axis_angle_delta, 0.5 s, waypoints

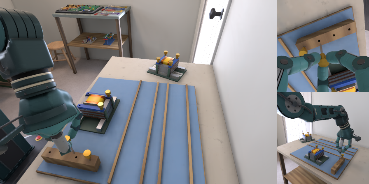R 610 -120 134, -9 10 -99, -68 72 14, 12, tips 0 -13 151, 13 7 151, -13 7 151. Base. Camera 839 -286 455, -21 74 -64, 97 25 -3

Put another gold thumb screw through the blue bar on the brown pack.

position: 0.0 0.0 2.4; rotation: -0.25 -0.94 -0.23 0.2; gripper: 0.1; thumb: 0.0 1.2 -0.6; index: -1.6 -0.8 -0.9; middle: 1.8 -1.0 -1.1
base: 0.0 0.0 0.0
